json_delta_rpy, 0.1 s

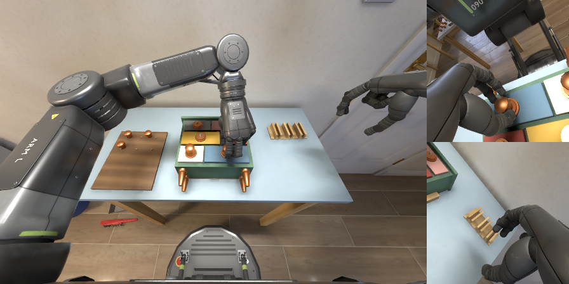R 381 -345 229, 0 0 -100, 94 33 0, 55, tips 15 12 125, 24 81 125, 6 82 125, -10 40 66, -22 39 59. L 367 -44 136, 0 0 -100, 98 21 0, 25, tips 25 -27 124, 25 -69 126, 4 -65 124, -10 -43 56, -22 -42 51. Base. Head 0 46. Camera 133 -2 469, 60 0 -80, 0 -100 0

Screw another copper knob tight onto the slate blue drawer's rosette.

{"left": {"position": {"x": 0.4, "y": 1.1, "z": 9.2}, "rotation": {"roll": 0.1, "pitch": 0.1, "yaw": 0.5}, "grip": 0.42, "thumb": {"thumb_x": -1.2, "thumb_y": -0.5, "thumb_z": 0.1}, "middle": {"middle_x": 1.0, "middle_y": 1.8, "middle_z": 0.3}, "ring": {"ring_x": 0.1, "ring_y": 1.6, "ring_z": 3.5}, "little": {"little_x": 1.2, "little_y": 1.5, "little_z": 3.4}}}
